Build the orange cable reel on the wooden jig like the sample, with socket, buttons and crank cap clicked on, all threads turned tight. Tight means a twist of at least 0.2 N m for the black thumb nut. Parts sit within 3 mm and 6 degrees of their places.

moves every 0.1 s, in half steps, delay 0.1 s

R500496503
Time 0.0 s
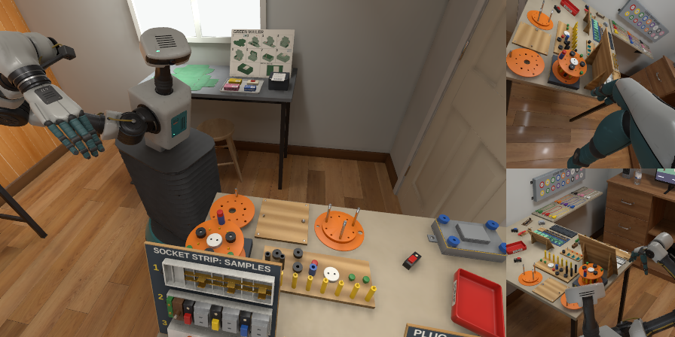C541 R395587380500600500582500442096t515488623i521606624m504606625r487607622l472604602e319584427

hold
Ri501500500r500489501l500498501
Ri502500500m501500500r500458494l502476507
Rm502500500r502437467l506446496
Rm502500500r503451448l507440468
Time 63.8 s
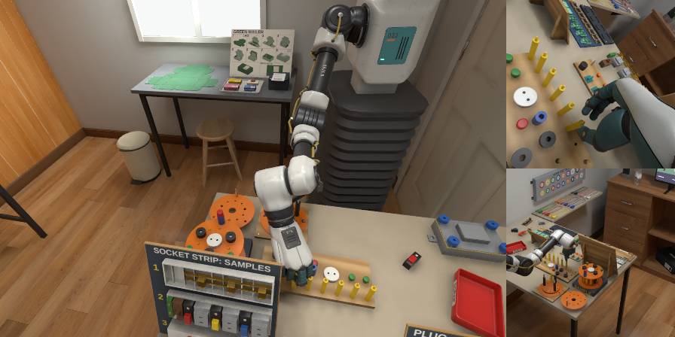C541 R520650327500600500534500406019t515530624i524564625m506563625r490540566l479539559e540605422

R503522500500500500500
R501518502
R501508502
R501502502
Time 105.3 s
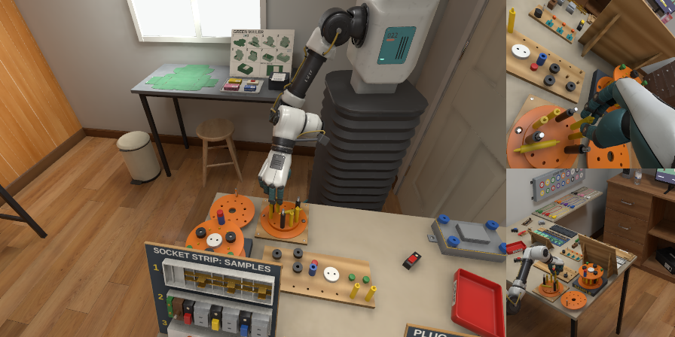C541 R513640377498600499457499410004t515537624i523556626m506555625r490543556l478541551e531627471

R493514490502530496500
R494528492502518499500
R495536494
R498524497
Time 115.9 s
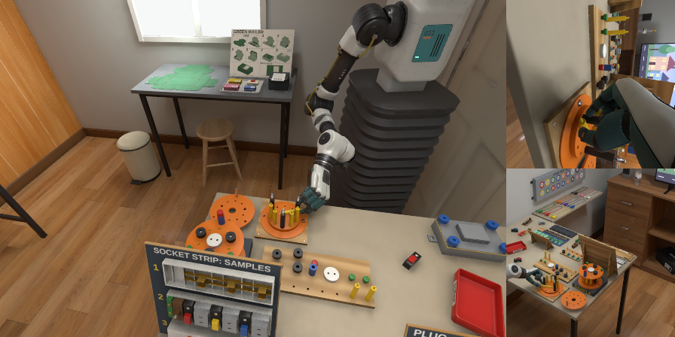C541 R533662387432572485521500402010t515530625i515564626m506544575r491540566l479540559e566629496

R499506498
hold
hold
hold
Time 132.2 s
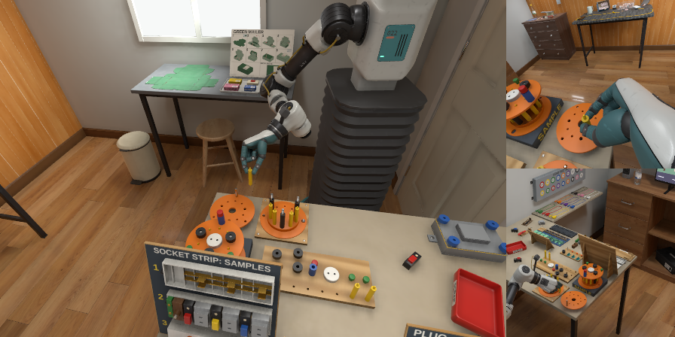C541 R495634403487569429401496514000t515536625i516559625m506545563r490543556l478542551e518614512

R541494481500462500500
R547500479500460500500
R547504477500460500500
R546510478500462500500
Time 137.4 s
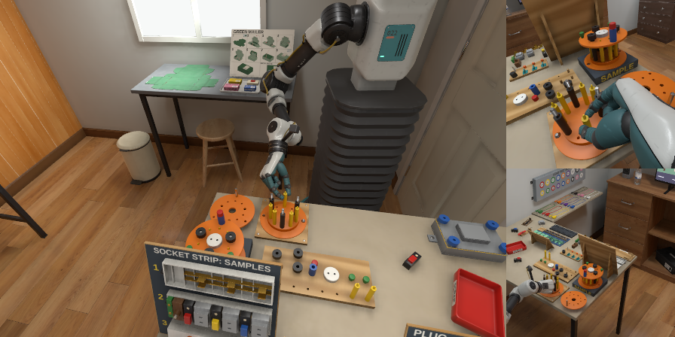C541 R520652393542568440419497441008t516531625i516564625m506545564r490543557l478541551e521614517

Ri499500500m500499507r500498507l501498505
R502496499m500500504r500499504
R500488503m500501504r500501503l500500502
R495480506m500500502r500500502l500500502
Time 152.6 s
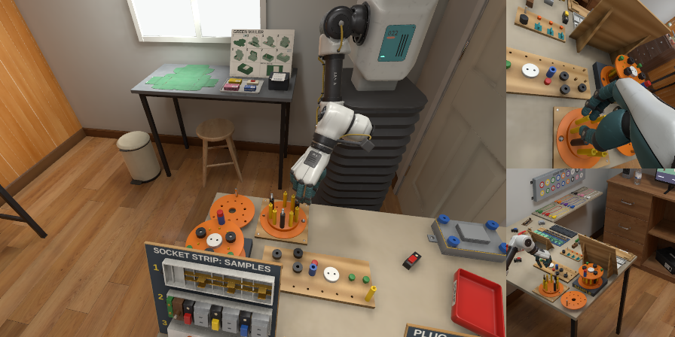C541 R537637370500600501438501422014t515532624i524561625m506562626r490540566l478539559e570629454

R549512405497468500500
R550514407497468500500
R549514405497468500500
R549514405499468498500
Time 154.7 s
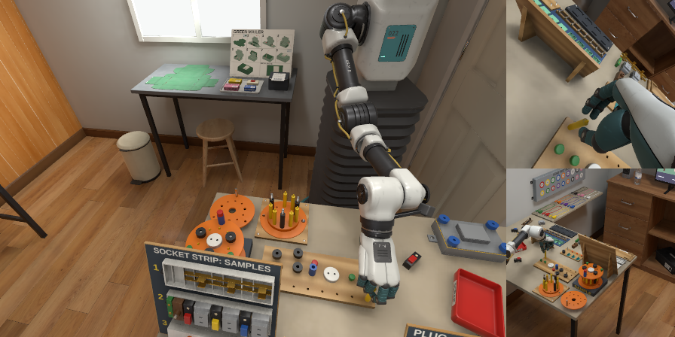C541 R564652318500600500494500400020t515530624i524564625m506564625r490540566l478539560e575602421

R501510502
hold
hold
hold
hold
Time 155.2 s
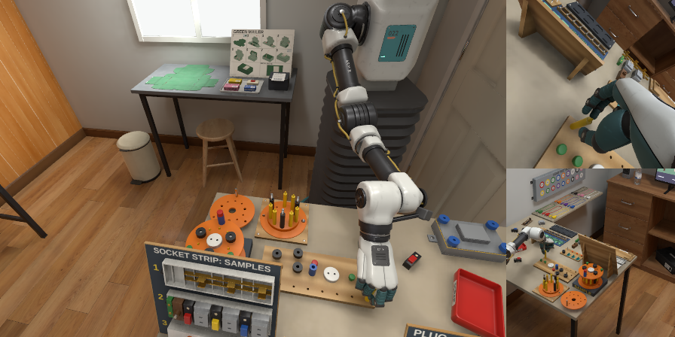C541 R564654318500600500494500400020t515530624i524564625m506564625r490540566l478539560e575602421

hold
R504496505
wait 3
R501498502t500505500i500495500m500495500
R501500502
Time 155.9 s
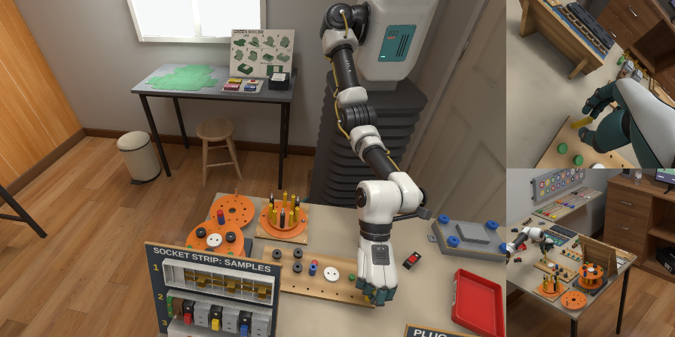C541 R564654318500600500494500400019t515530624i524564625m506564625r490540566l478539560e575603421

Ri500495500m500495500
Rt500503500i500494500m500495500
Rt500503500i500495500m500495500
Rt500503501i500494500m500494500
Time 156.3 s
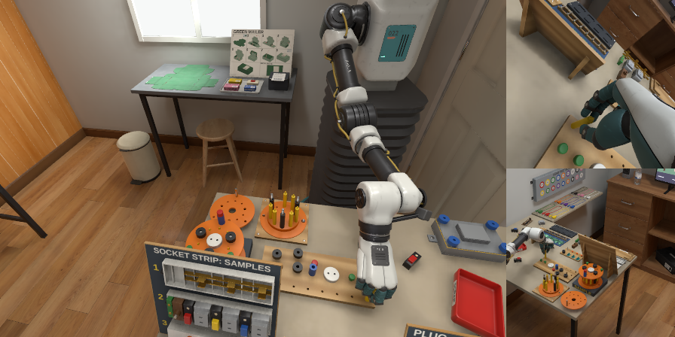C541 R564655318500600500494500400007t515535624i524557626m506557626r490540566l478539560e575603421

Rt500499500i499499499m500497499
Rt500504499i499497499
Rt501510496i499497498m499498498r500500497l501500497
Rt501508497i499497499m500499499
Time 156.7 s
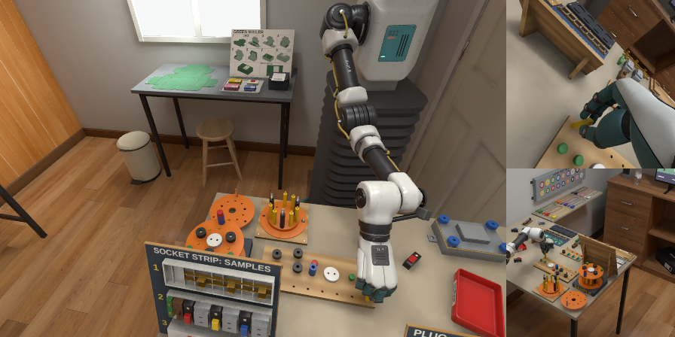C541 R564655318500600500494500400005t515534625i524555626m507555625r490540566l478539559e575603421

Rt501507498i499496499m500497499r500500497
Rr500500497l500500498
R502492503l500500498
R502478503r500500497l500500498
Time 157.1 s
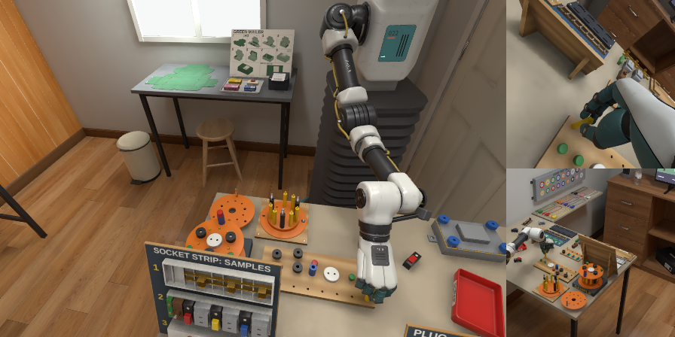C541 R564655318500600500494500400004t515536624i524555626m507555626r490540562l479539556e575603421

R501458504r500501498l500501498
R494438515t501508498r500501498
R484426532500498500500i499495498l500501499
R467428555500488500500m499496498r500501498l500501499
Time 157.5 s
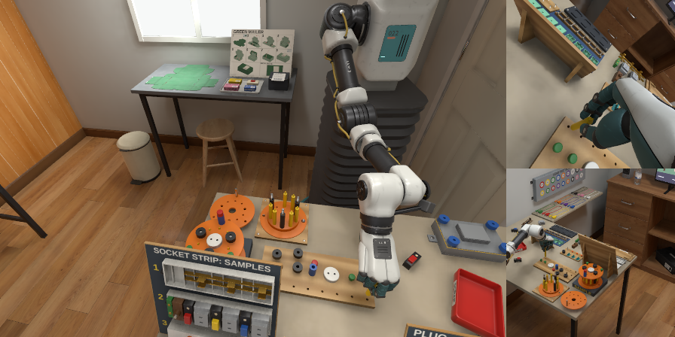C541 R563645320500600500494500400004t515536624i524555626m507555626r490541559l479540554e575606423

R454438572500478500500t501509497l500501498
R447448583500476500500
R447456586502478499500r499501499
R445462587503478500500r499501499
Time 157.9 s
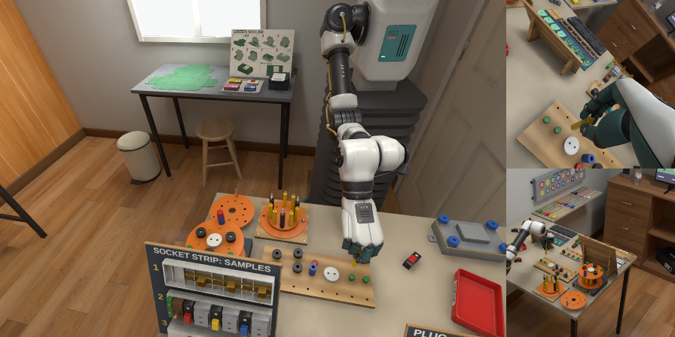C541 R553633335500600499508499400003t515537624i524554626m506554625r490542557l478541552e565615432

R442466589503478500500
R443476591502478499500
R442486592502478499500
R442498592502478499500
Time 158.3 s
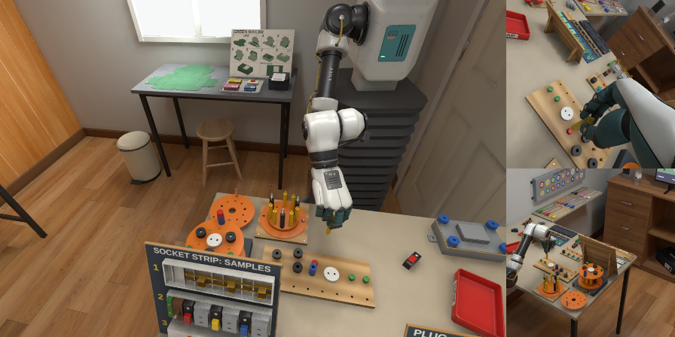C541 R540627353500600500523500403003t515537624i524554626m506554625r490542557l478542551e546620444

R442508592500478500500
R442518592500478500500t500508498i499495498r500501499l500500499
R445524590502478499500
R449528584502480499500
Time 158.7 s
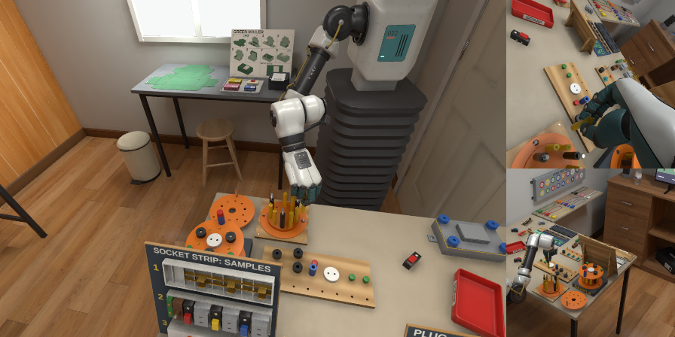C541 R527630372499600500539500408003t515537624i524554625m506554625r490543556l478542551e517615468

R452530579502480499500
R456536571500482497500
R462546562499486498500
R474552542500492500500
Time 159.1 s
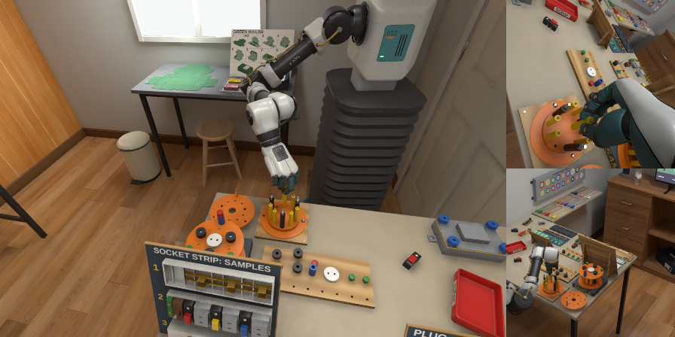C541 R517638388500600500552500414003t515537624i524554625m506554625r490543556l478542551e495592489

R491550517
R500534503
hold
hold
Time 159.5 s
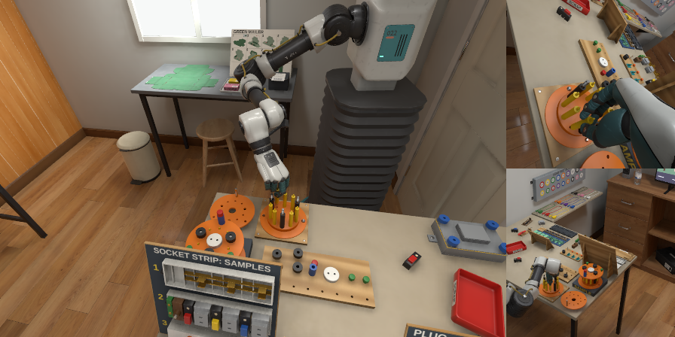C541 R514648392500600500553500415003t515537624i524554625m506554625r490543556l478542551e497594491

hold
hold
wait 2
R502498496
hold
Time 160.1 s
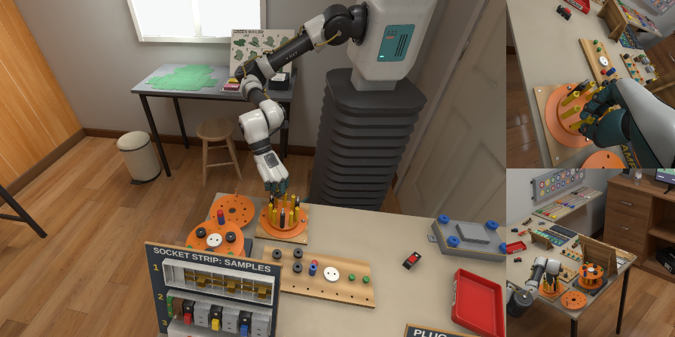C541 R514647392500600500553500415003t515537624i524554625m506554625r490543556l478542551e497595491

R502498499
hold
hold
R504500499
R505502496
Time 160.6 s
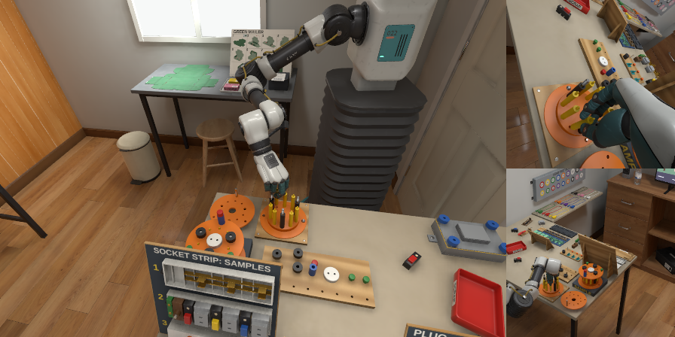C541 R514648392500600500553500415003t515537624i524554625m506554625r490543556l478542551e497595491

R505504496
R503504498
R503506500
R503510500
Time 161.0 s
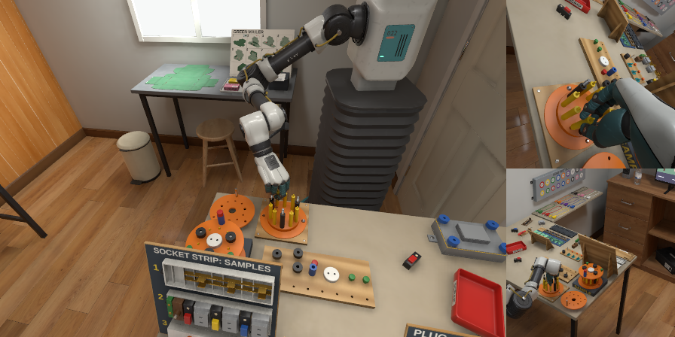C541 R514649391500600500553500415003t515537624i524554625m506554625r490543556l478542551e499598491

R501510502
R501508502
R501504502
hold
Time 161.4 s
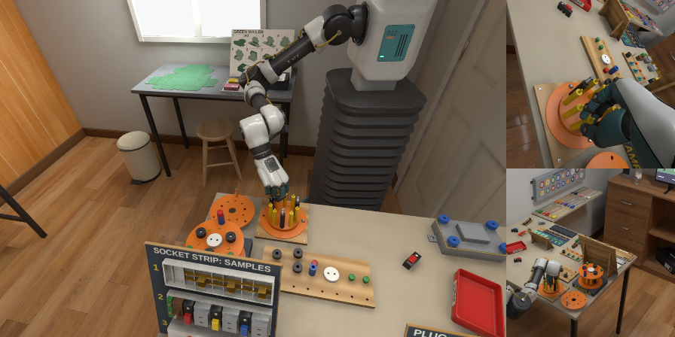C541 R514651392500600500553500415003t515537624i524554625m506554625r490543556l478542551e500600491

hold
R503496500t500506498i499496499m500497499
R503494500t500502500i500499500m500499500
Rt500499500i500501500m500501500
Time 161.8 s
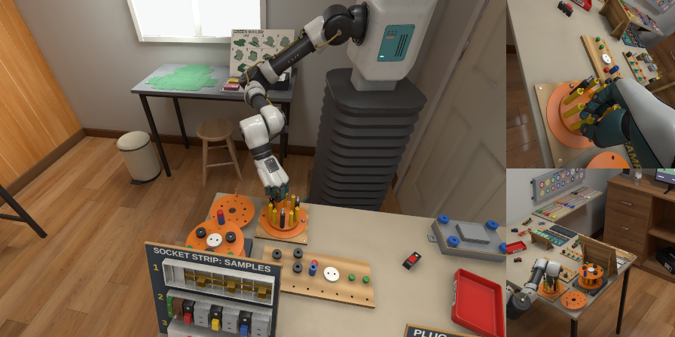C541 R514651392500600500553500415003t515536624i525554626m506555626r490543556l478542551e500599491

Rt500497500i500503500m500503500
Rt500495500i500505500m500505500
Rt500496500m500504500
Rt500499500i500504500m500504500r500499502l500499501
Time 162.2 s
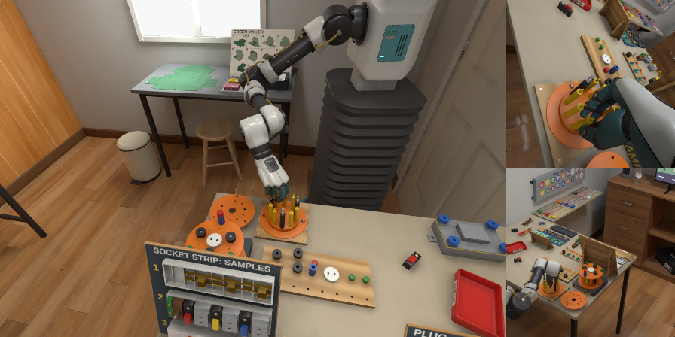C541 R514651392500600500553500415013t515532625i525559626m506559626r490543556l478542551e500599491

R503492500i499502500r500497503l501498505
R502472499r500499505l501499504
R496454498500502500500r500499503l501498504
R484444495500506500500m501500500r500500502l501499504
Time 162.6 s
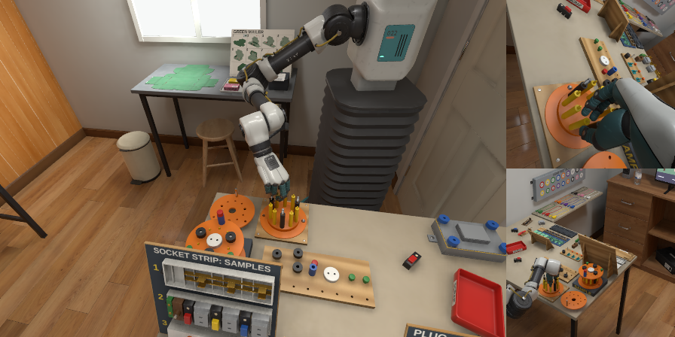C541 R514646392500600500553500415014t515532624i524561626m506562626r490541560l478539555e496594491

R471448492500514500500r500500502l500500504
R463468491500524500500r500500502
R454490489500532500500r500500502l500500502
R448506487500536500500r500500502
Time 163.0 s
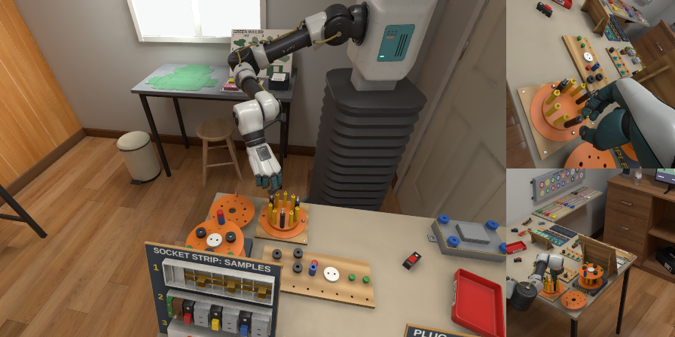C541 R506640390500600500539500408014t515532624i524561626m507562626r490541563l478539559e491581491

R444514485500538500500r500500502
R442522484500538500500r500500502
R444526485500536503500
R449528486500536503500
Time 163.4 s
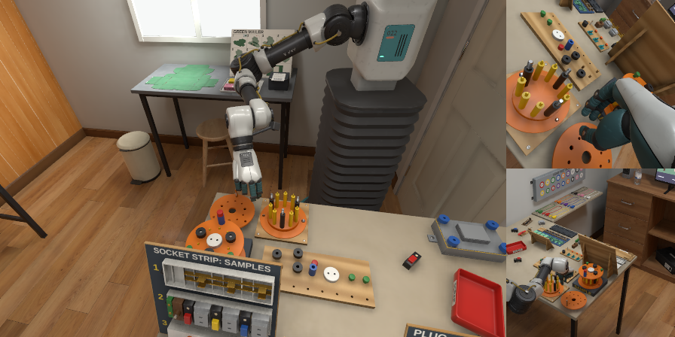C541 R493644386501600500512500401014t515532624i524561626m507562626r490541565l478539560e495591490

R453530488500538500500
R454532489500538500500
R454534489500538503500r500499501
R459534489500536503500
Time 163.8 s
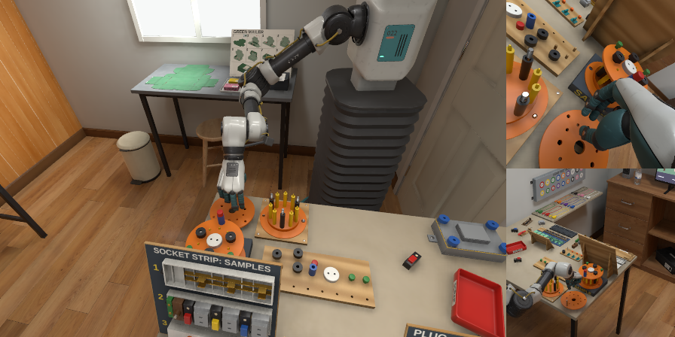C541 R482652383501600500484500401014t515532624i524561626m507562626r490540566l478539560e502602486

R463532491500536503500
R471526492501532502500
R475520494500526500500
R479516496498514501500
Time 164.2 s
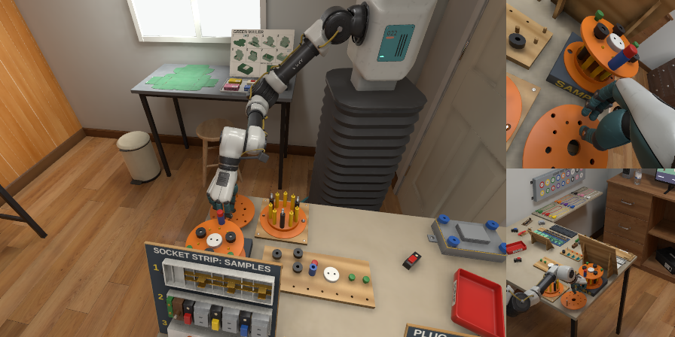C541 R475658381501600500461501408014t515532624i524561626m507562626r490540566l478539560e508610481

R485512496
R493504498
R499498498
hold
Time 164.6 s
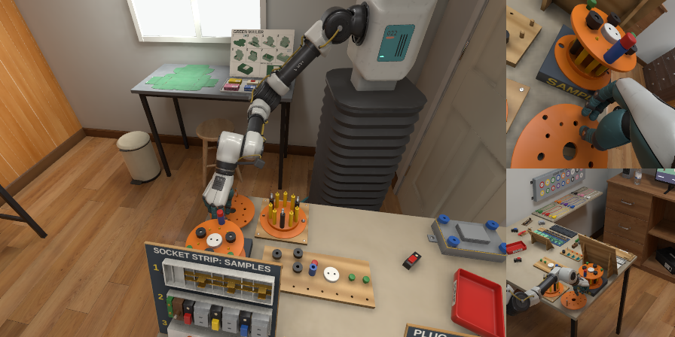C541 R472660381500600500460500409014t515532624i524561626m507562626r490540566l478539560e510611479

hold
R503500500501500502500t500492500i500508500m500507500
R503502500t500480500i500520500m500519500
R503504500t500471500i500530500m500528500
R501506502m500522500
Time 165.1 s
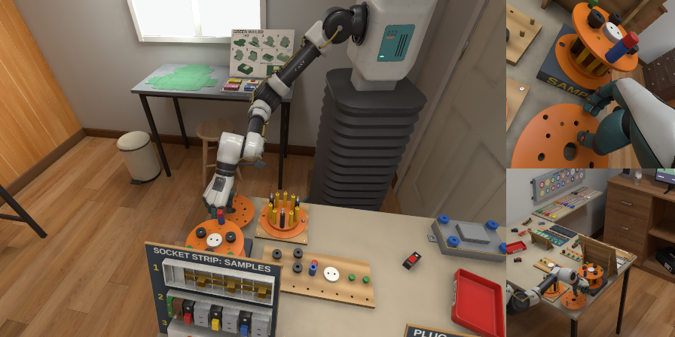C541 R473661381500600500459500409052t515514625i524581626m507580626r490540566l478539560e510611479

R501508502m500512499
R503508500
R503510500
R503512500
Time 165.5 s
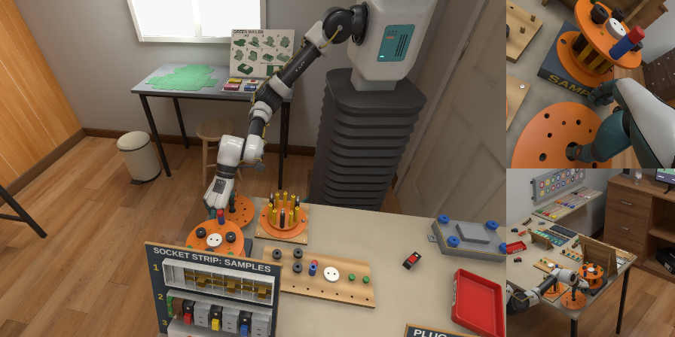C541 R473664381500600500460500409076t515502624i524592626m507592625r490540566l478539560e512612478

R501510502
R501506502
R503502500
hold
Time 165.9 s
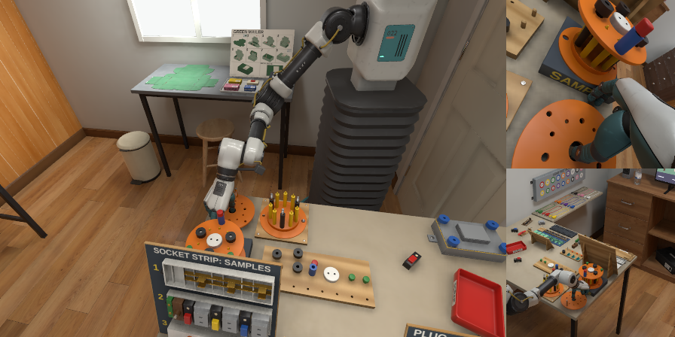C541 R473666381500600500459500409076t515501624i524592626m507592625r490540566l478539560e513613478

hold
Rm499501500
Rt500505500i500496500m500495500
R501498502m500495500
R501500502i500496500m500495500
Rt500504500i500496500m500495500
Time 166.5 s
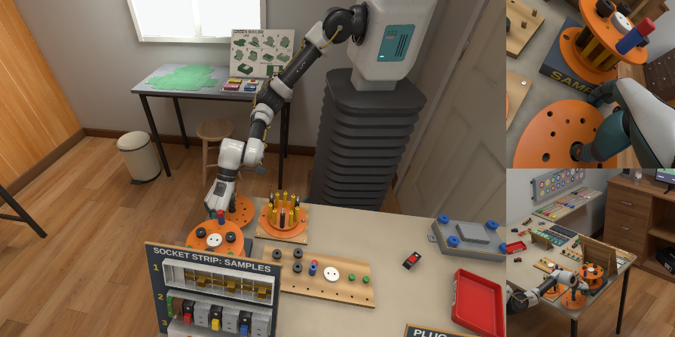C541 R473666381500600500459500409068t515506624i524589626m506587625r490540566l478539560e513613478

Rt500504500i500496500m500495500
Rt500504500i500496500m500495500
Rt500504500i500496500m500499500
Rt500499500i500496500
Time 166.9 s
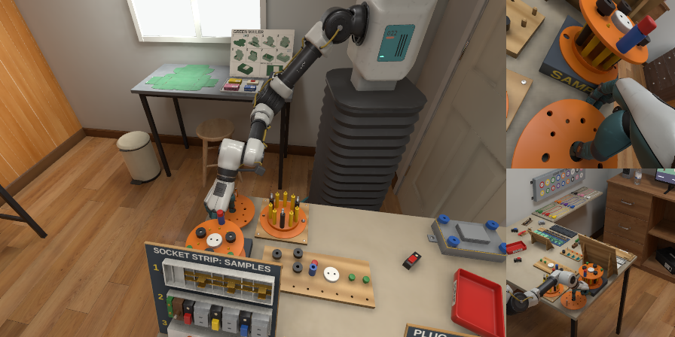C541 R473667381500600500460500409060t515509624i524583626m506583625r490540566l478539560e513613478

Ri500495500
Rt500506500i500498500m500496500r500500499l501500499
Rt501515499i499496499m500494499r500500497l501500497
Rt501521498i499494499m500492498
Rt501518498i499493499r500500497l501500497
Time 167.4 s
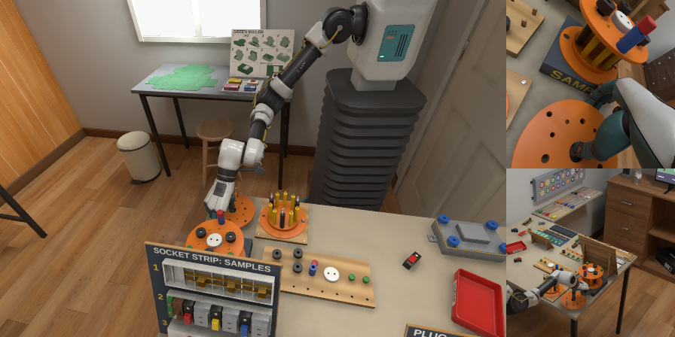C541 R473667381500600500459500409058t515510624i524582625m506582625r490540564l479539558e513613478

Rt501519498i500490499m500490498r500500497l501501497
Rt501518498r500500497
Rr500500497l500500498
Rr500500497l500500498
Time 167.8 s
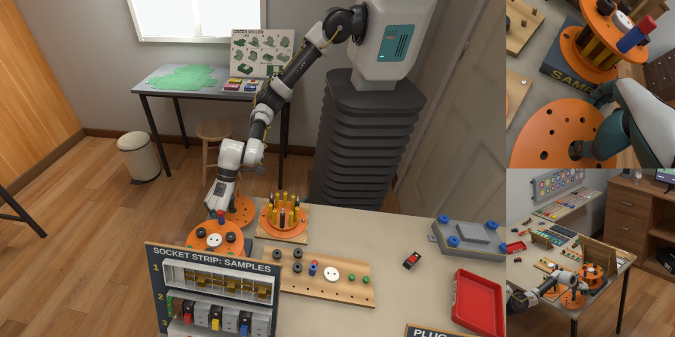C541 R473667381500600500460500409056t515511624i524582625m507582625r490540561l479540555e513613478

hold
hold
Rr500501498l500501499
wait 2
R503478500t502518498r500501499l500501499
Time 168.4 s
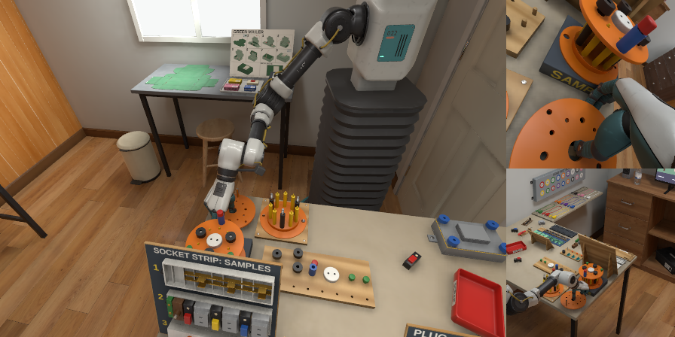C541 R473667381500600500459500409056t515511624i524582625m507582625r490540557l479541552e513613478

R504458502
R506436501
R512424499r499502499
R525416493
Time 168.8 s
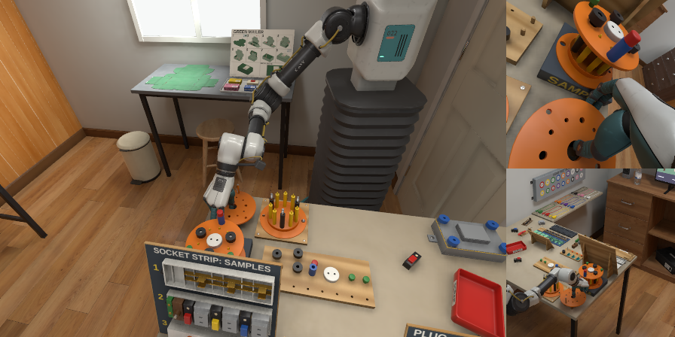C541 R473657381499600500459500409056t516510624i524582625m507581625r490541556l478541551e508609480

R544418492502500499500
R562428488
R571440484
R579454482
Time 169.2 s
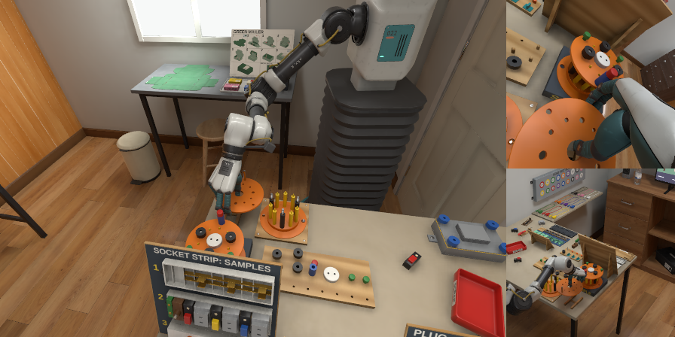C541 R483642379500600500459500409056t516510624i524582625m507581625r490543556l478542551e507608479

R584462481
R587474479
R587484479
R587498482
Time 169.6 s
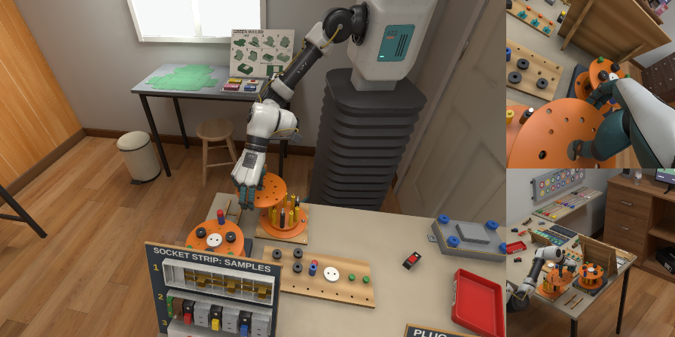C541 R501636375500600500459500409056t516510624i524582625m507581625r490543556l478542551e521619470

R576510485
R550524490501500502500
R524530495
R506520501t500519498
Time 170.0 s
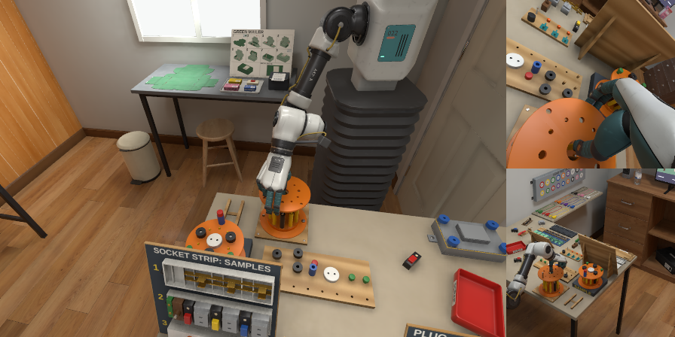C541 R514639372499600501459500409056t516510624i524582625m507581625r490543556l478542551e535626466

hold
hold
R503496500
hold
